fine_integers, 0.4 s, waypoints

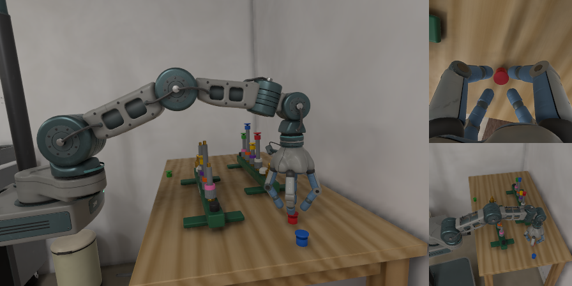R 704 -185 875, 0 0 -100, 81 -58 0, 41, tips 0 -30 158, 30 0 157, 0 30 157, -31 0 157. Base. Camera 369 -731 1150, 23 96 -16, 97 -24 -6
70398,-18546,87464,-27946,-14309,24,4142,0,-3047,15759,3042,0,15746,0,2994,15725,-3053,0,15733,0,0,0

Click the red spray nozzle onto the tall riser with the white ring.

70518,-18621,84066,-27951,-14304,24,4211,0,-3044,15762,3092,0,15725,0,2944,15694,-3079,0,15739,0,0,5
